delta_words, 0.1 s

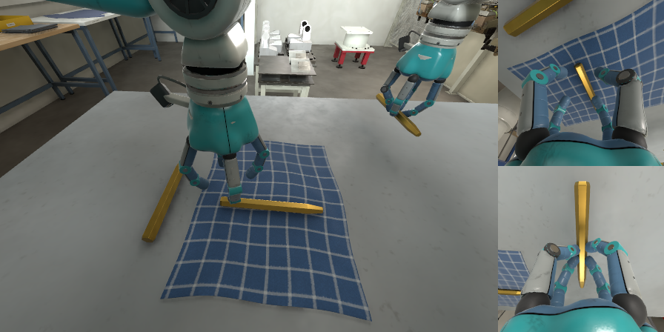R 327 215 392, -2 100 1, 69 2 -72, 14, tips 0 -11 121, 17 0 122, 0 16 122, -12 0 122. L -32 215 193, 0 100 0, -28 0 96, 56, tips 0 35 123, 35 0 123, 0 -35 123, -34 0 123. Base. Head 6 45. Camera 1167, 0 71 71, 100 0 0

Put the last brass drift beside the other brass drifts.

R up 1 close 14t499518488i470502476m496466474r530502476 L left 16 away 3 cw 9 open 1t500500500i500500500m500500500r500500500 B500500500
